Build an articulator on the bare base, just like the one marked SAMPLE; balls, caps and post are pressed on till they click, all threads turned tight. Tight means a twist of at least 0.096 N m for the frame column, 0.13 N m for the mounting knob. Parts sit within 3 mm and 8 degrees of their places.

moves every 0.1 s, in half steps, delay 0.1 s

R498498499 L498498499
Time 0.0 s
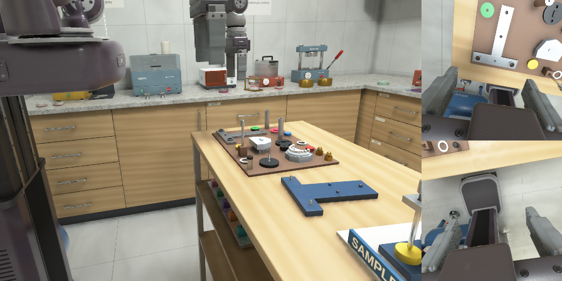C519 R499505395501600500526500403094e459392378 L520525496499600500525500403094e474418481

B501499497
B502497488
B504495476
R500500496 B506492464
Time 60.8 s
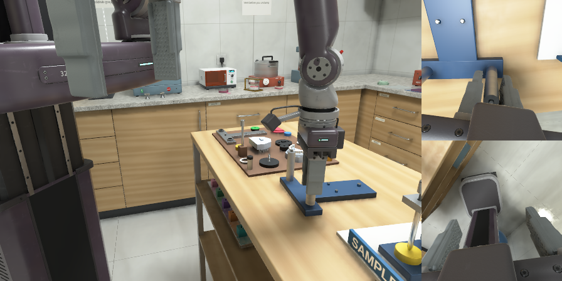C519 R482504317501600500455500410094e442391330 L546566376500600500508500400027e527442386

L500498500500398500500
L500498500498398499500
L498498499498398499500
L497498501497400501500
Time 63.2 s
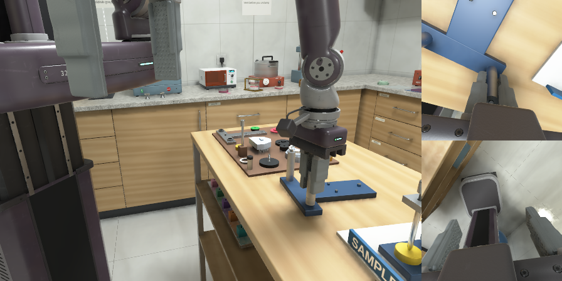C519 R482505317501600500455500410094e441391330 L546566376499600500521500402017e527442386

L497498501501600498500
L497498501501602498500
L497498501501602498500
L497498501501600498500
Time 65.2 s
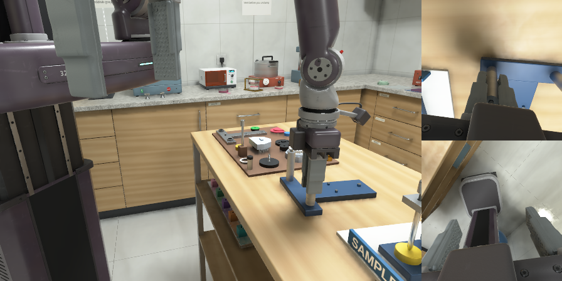C519 R482505317501600500455500410094e442391330 L546566376499600500501500600017e527442386

hold
hold
L499498502499478497510
L499498502498454499500
L499498502500428500500
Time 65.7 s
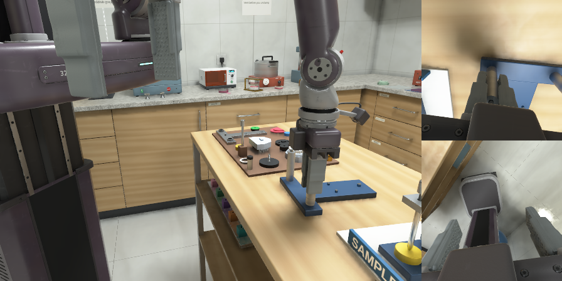C519 R482505317501600500455500410094e442391330 L546566376500600500490500599027e527442386

L497498501500408500500
L498498499500400500500
L498498499500398500500
L498498499500398500500
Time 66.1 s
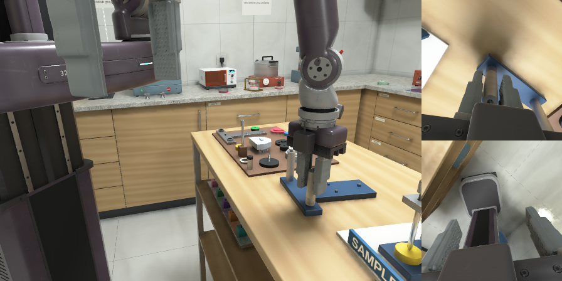C519 R482504317501600500455500410094e442391330 L546566376500600500429500570027e527442386

L499498502498398499500
Re500502500 L499498502498398499500e508498497
L497498501500398500500
L497500501499400502500
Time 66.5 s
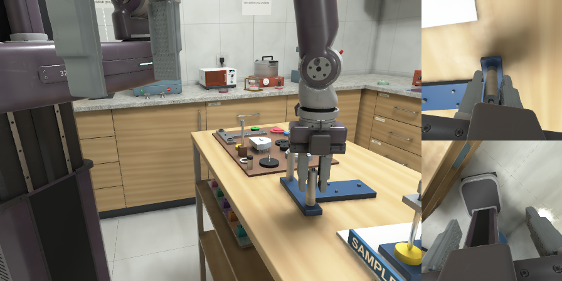C519 R482504317501600500455500410094e441391330 L546566376500600500400500500027e527442386

L500500500499398502500
L500498500500398500500
L497498501500398500500
L497498501498398499500
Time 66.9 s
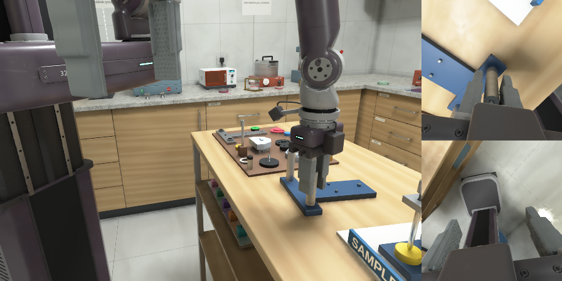C519 R482504317501600500455500410094e441391330 L546566375500600500428500430027e527442386

L497498501498398499500
L497498501499398502500
L498498499499400502500
L500498500498400499500
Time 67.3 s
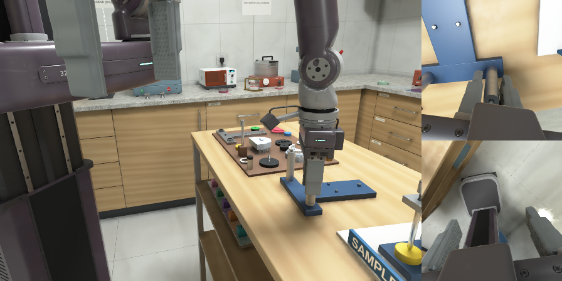C519 R482504317501600500455500410094e441391330 L546566376500600500498500400027e527442386

L499498502498398499500
L497498501500400500500
L497498501500398500500
L497498501498398499500
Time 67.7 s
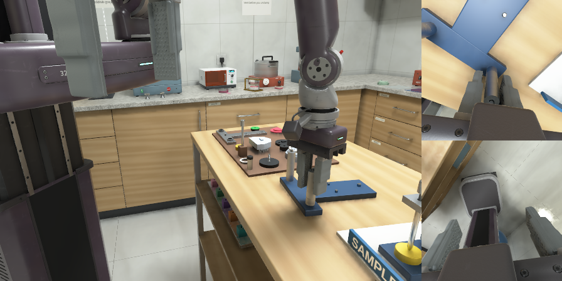C519 R482504317501600500455500410094e441391330 L546566376500600500568500427027e527442386

L497498501497398501500
L500498500499398502500
L500500500500398500500
L497500501500398500500
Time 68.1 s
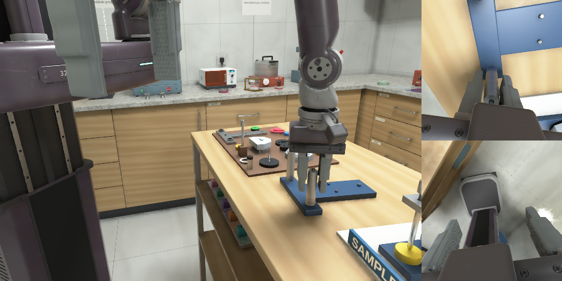C519 R482504317501600500455500410094e441391330 L546566375500600500600500497027e527442386

L497498501498404499500
L497498501498422499500
L497498501500446500473
L499498502500490500500
